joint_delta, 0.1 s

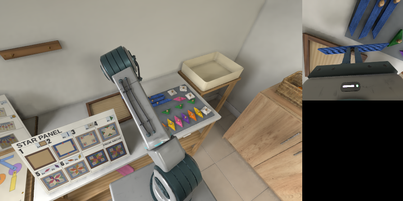R joints -11 53 -22 91 27 41 37, 625 -37 76, 1 0 -100, -87 -49 -1, 11. Torso joints 569. Base. Camera -5 117 798, 60 -28 -75, -43 -90 0

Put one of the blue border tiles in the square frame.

R468520477468526522605489 B500500500
